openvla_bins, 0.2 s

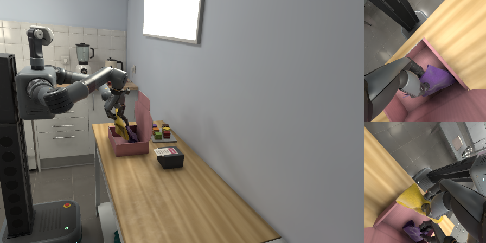R -343 -26 1398, 27 69 67, -84 51 -19, 0, tips 16 45 120, 24 58 124, 6 58 123, -13 54 121. L -342 41 1634, 60 67 44, 71 -70 9, 0, tips 17 -44 121, 25 -59 125, 6 -58 124, -13 -52 121. Base. Camera 1478, 9 -94 -32

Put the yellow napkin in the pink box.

128 128 128 128 128 128 0 128 128 128 128 128 128 128 128 128 128 128 128 123 132 129 124 126 136 0 128 128 128 128 128 128 128 128 128 128 128 128 128 128 128
